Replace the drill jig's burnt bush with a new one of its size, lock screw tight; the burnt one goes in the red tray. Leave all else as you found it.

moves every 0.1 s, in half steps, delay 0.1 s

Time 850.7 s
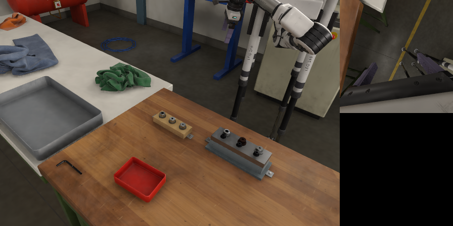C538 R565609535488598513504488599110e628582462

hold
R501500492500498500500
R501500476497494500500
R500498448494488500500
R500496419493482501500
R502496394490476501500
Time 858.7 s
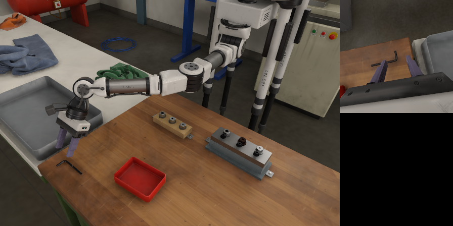C538 R412658389465582455421500561044e518614445

R489528483
R497514493
hold
hold
R500500500
hold
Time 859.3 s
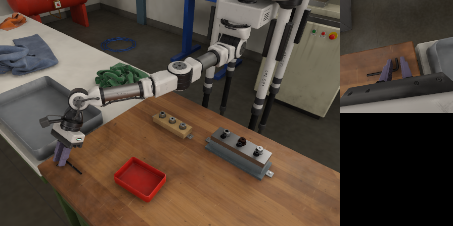C538 R409664385465582455421500561022e510617451

hold
R500502500
R500506500
R500510500
R500512500
R500500500
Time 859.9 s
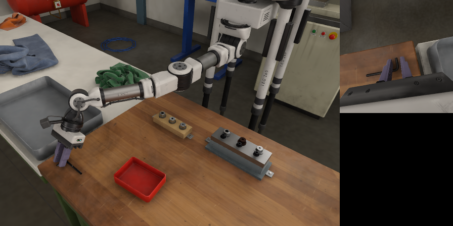C538 R409665385465582455421500561022e510617451

hold
hold
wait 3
R500500500500500500478
hold
hold
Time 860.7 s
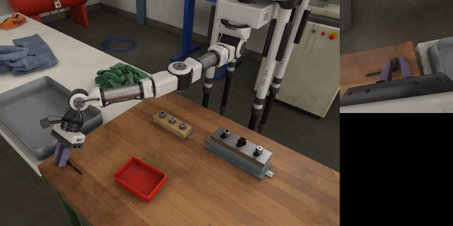C538 R409665385465582455421500561022e510617451

hold
hold
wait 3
R500492500
R500484500
R500468500
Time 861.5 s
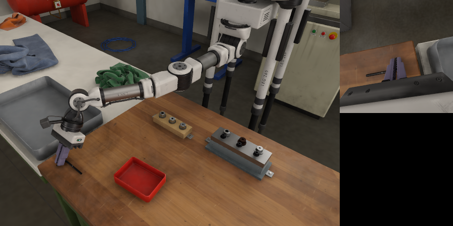C538 R409664385465582455421500561005e510617451

R503454502500502500500
R521446516501512498500
R541450532504522498500
R564470544504528498500
R578488556503530499500
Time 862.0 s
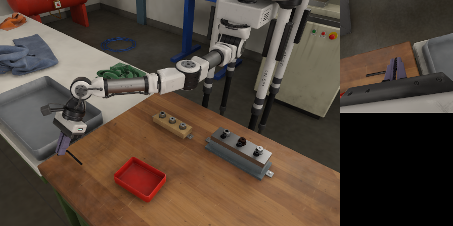C538 R413653388462583458426500567005e520612444

R589498565503530499500
R597500571503532499500
R594510568502534501500
R583526563502534501500
R556540546502530501500
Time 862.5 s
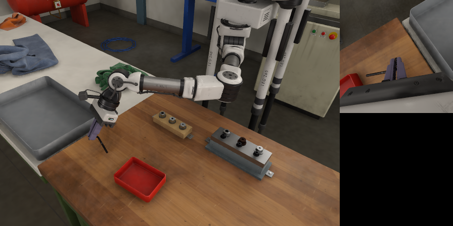C538 R436652405452583470448500585005e554614429

R525550524501522503500
R505546508501514503500
R499534502500506500500
R500516500
hold
